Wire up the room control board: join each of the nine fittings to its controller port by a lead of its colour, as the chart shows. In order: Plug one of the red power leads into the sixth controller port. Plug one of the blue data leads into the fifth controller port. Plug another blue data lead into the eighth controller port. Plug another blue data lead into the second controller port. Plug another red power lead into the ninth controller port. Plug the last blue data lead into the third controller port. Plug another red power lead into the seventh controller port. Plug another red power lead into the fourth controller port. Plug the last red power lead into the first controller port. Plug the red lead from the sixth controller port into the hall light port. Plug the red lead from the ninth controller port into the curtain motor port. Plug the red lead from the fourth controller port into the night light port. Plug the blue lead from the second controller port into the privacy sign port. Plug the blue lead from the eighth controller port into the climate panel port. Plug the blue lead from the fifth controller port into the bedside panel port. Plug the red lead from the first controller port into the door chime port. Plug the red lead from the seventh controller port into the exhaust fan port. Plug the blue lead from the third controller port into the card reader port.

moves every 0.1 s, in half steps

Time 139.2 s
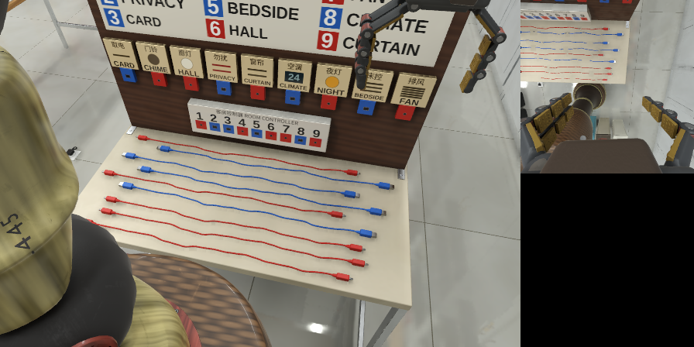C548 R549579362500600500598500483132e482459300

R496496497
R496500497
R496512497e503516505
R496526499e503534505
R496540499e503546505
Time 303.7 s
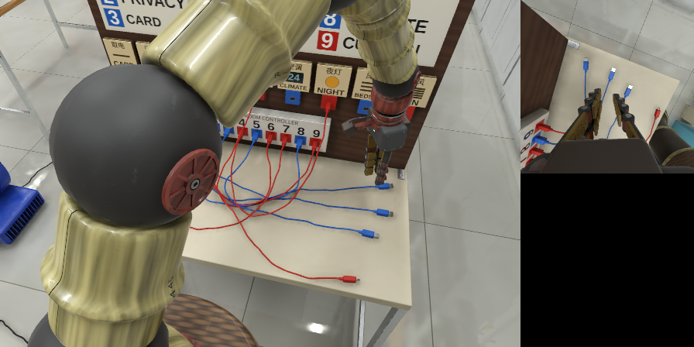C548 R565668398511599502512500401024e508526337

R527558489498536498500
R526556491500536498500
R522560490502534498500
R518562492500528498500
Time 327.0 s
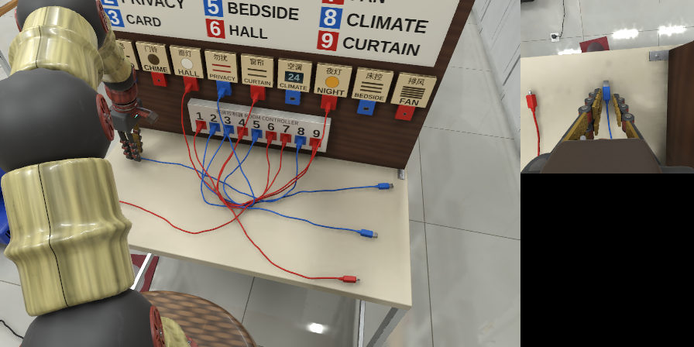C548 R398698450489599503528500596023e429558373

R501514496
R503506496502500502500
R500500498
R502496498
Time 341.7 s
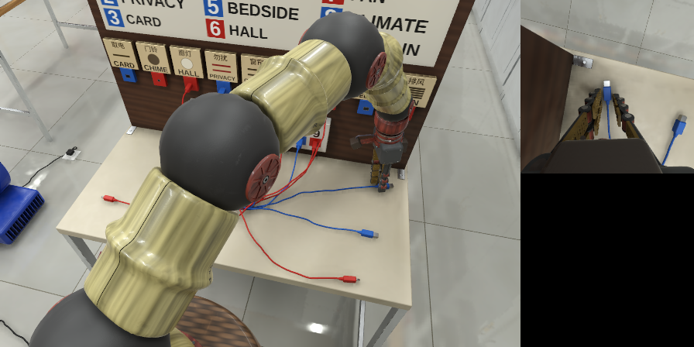C548 R579699420512599500503500400023e521564356

hold
hold
R496498497500500500477
hold
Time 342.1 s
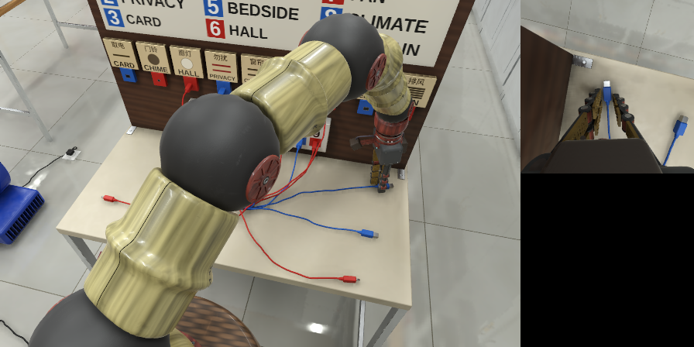C548 R579700420512599501503500400023e521564356

hold
hold
hold
R498496498
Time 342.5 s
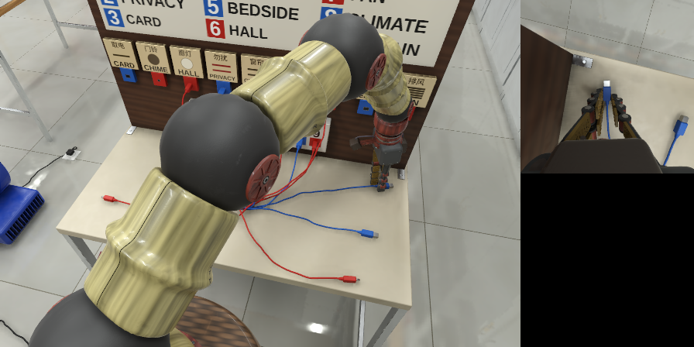C548 R579700420512599501503500400016e521564356

hold
hold
hold
hold
R496488497
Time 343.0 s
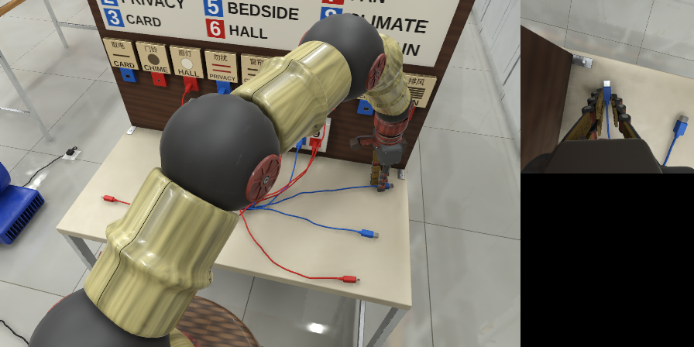C548 R579700420512599500503500400015e521564356

R495480497
R491466496500494500500
R487454493500486500500
R486442491500478500500
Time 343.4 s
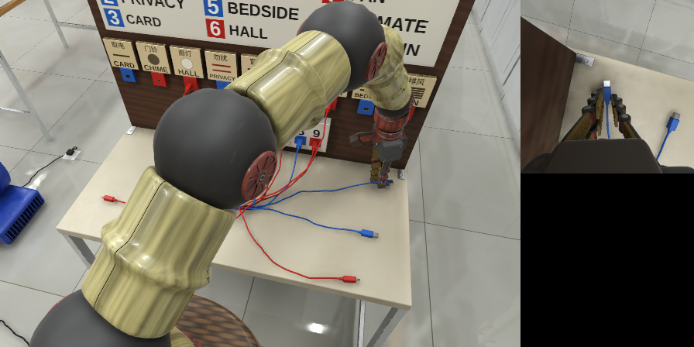C548 R578695419512599501508500400015e519558354

R482438486500472500500
R483436484500468502500
R483436484500466502500
R485436485500464502500
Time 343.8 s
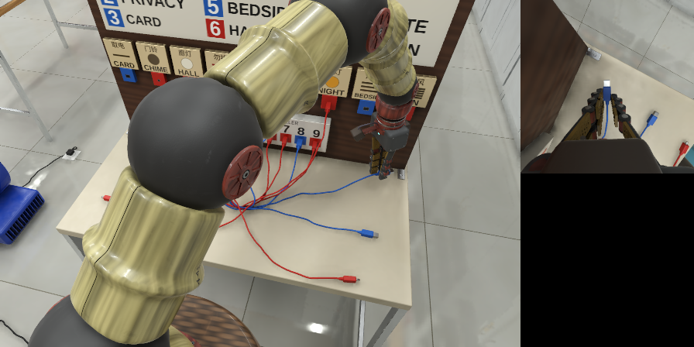C548 R575682416512599504530501405015e516546350

R483436484498464500500
R483436484498464500500
R481438484500462500500
R479438483500462502500
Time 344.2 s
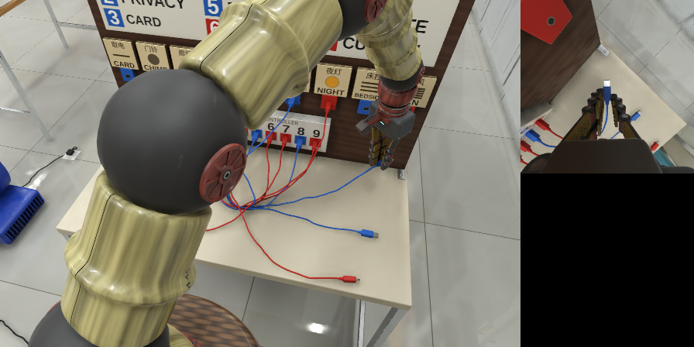C548 R571669413511599507555500416015e512535344

R477438483500464502500
R475438482500464500500
R473440484500464500500
R473440484498464502500
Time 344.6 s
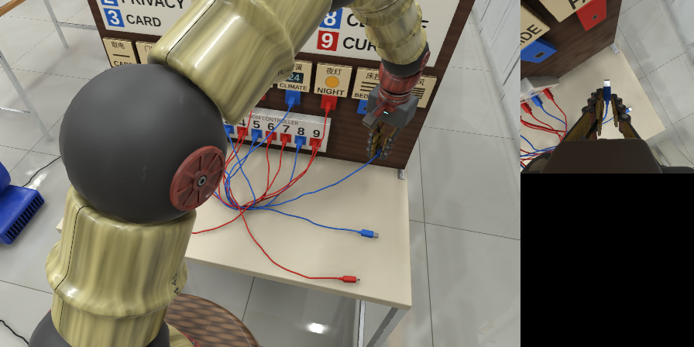C548 R566657410508599510575500434015e508525338

R474444488498464502500
R476452499500464500500
R475462511500464500500
R478474528500466500500
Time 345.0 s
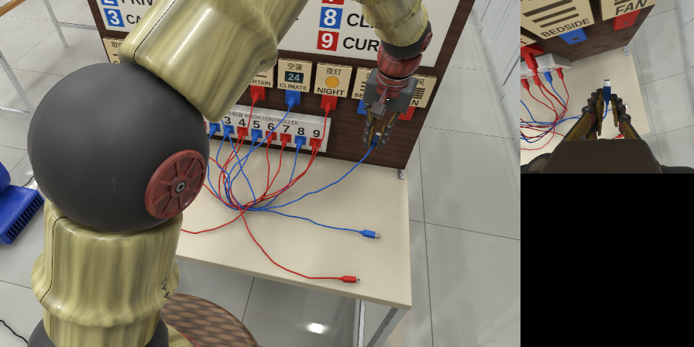C548 R561648410506599512590500457015e504519334

R483488543500468502500
R489498553500472500500
R494502556500480500500
R499504551500488500500
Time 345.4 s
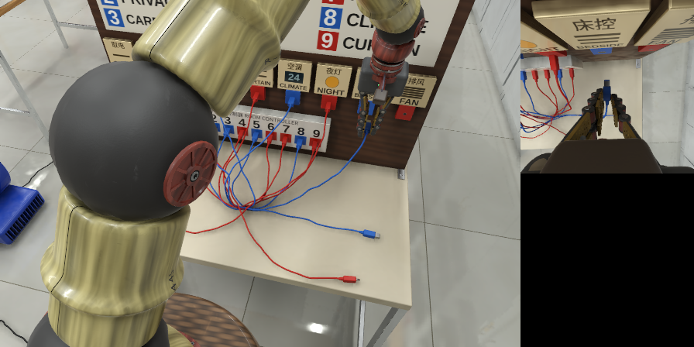C548 R559647420503599511597500475015e504523340

R503502542502494500500
R504500528
R503500517
R500496508
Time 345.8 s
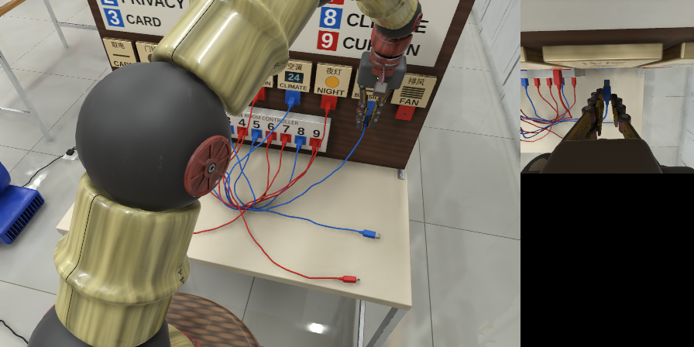C548 R560648428502599512598501478015e506528344

hold
hold
hold
R498496500
R499496504500498498500
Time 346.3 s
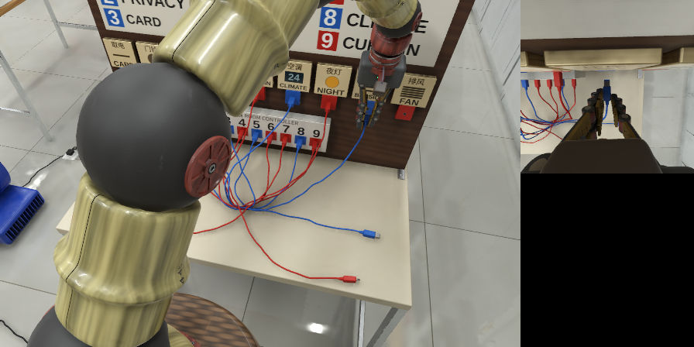C548 R560648428502599512598501478015e506528345

R498496508
R498496510
R500496510
R500496508500500500500
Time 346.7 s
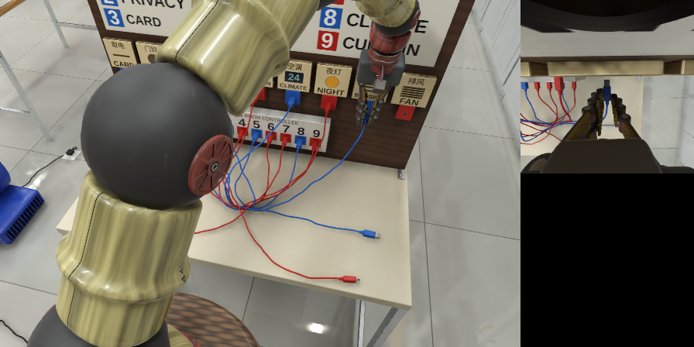C548 R561648431503599512598500479015e506529346

R500496508
R498496508
R498496508
R500496510
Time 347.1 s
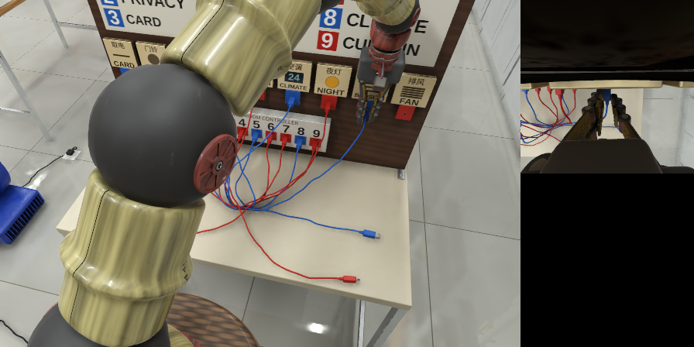C548 R561648433503599512598500479015e507531347

R500494510
R502494511502500498500
R501494513
R501492515504500499500
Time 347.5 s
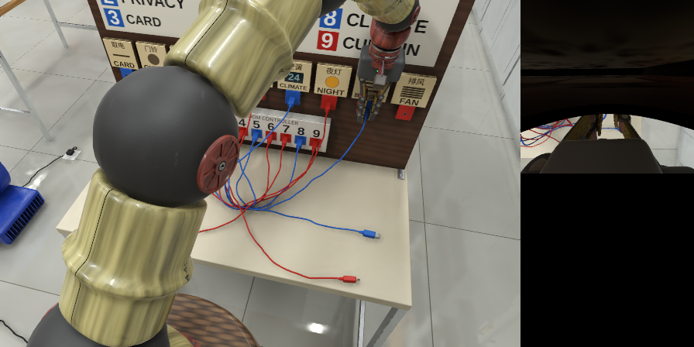C548 R562648434503599512598500479015e507532349

R501492516
R502490519505500497500
R502490519507500497500
R501490513
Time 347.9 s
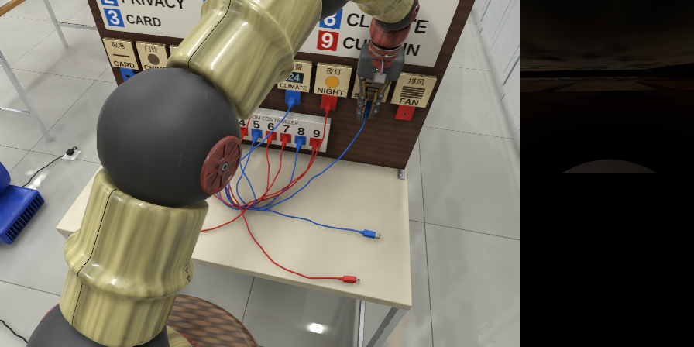C548 R562648436503599512598500479015e507533349

hold
R501492506502500498500
R500494502
R498496498500500500500
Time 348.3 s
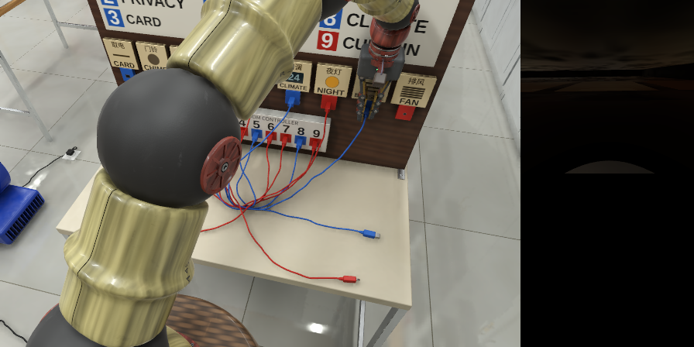C548 R562648436503599512598500479015e507533350

R497496493
R498498491498498502500
hold
hold
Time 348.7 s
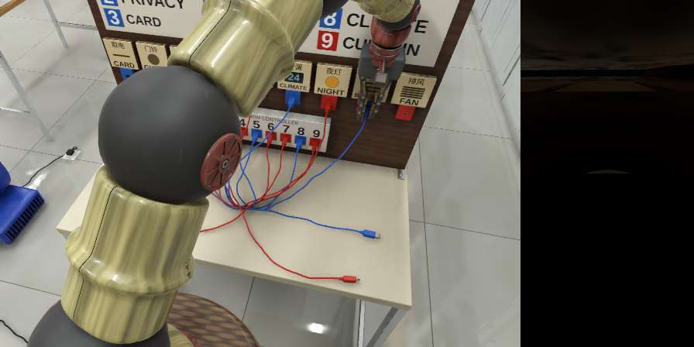C548 R562648436502599512598500479015e507533349

R495498493498500500510
R495498493498500500509
hold
hold
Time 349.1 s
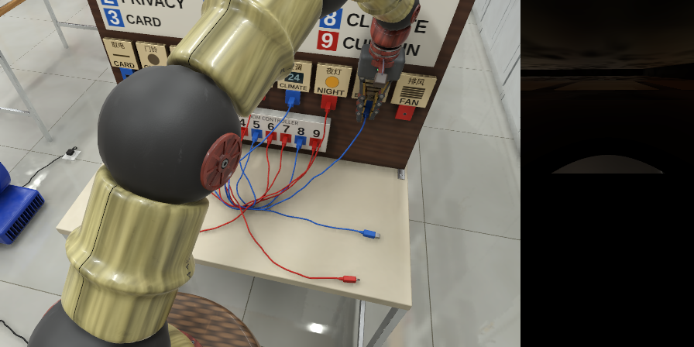C548 R562649435502599511598500479020e507533349

hold
hold
hold
R497492495
